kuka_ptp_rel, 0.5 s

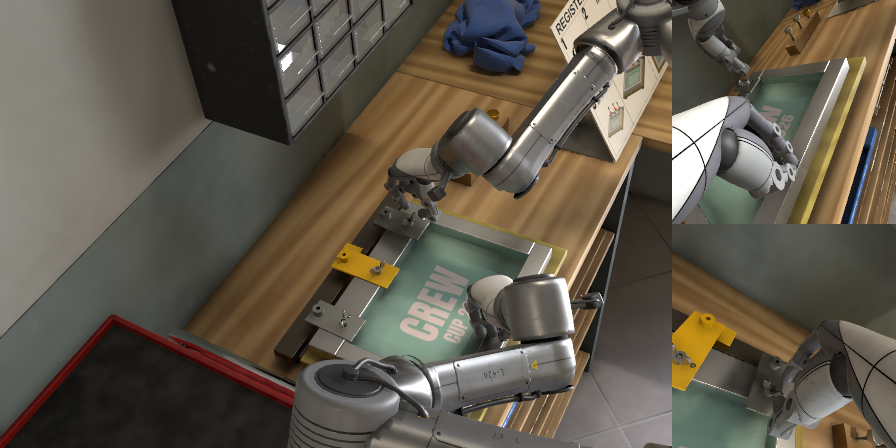R joints 76 67 -88 123 43 -73 100, 644 -244 906, 1 0 -100, 97 -26 1, 9, tips 17 33 122, 18 69 124, 7 47 74, -11 44 66. L joints 93 33 -107 135 28 -63 102, 435 -85 878, 0 -1 -100, -74 67 -1, 0, tips 18 -46 132, 24 -56 134, 6 -58 134, -11 -61 131. Torso joints 664. Base. Camera 222 631 1926, 38 -57 -73, -88 -45 -11

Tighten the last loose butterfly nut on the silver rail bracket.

R: PTP_REL {A1 -1.46, A2 5.78, A3 0.10, A4 5.34, A5 -1.66, A6 7.62, A7 -9.07}
R: GRIP(38.8)
R: SET_thumb({thumb_x -4.4, thumb_y -17.7, thumb_z 7.0})
R: SET_index({index_x -2.2, index_y 17.3, index_z 7.1})
R: SET_middle({middle_x 0.0, middle_y -0.8, middle_z 2.3})
R: SET_ring({ring_x 0.1, ring_y -0.8, ring_z 2.5})
L: PTP_REL {A1 -0.04, A2 0.07, A3 -0.02, A4 -0.02, A5 -0.04, A6 0.09, A7 -0.04}
L: SET_thumb({thumb_x 0.9, thumb_y -6.6, thumb_z -2.2})
L: SET_index({index_x -0.2, index_y 3.8, index_z -1.2})
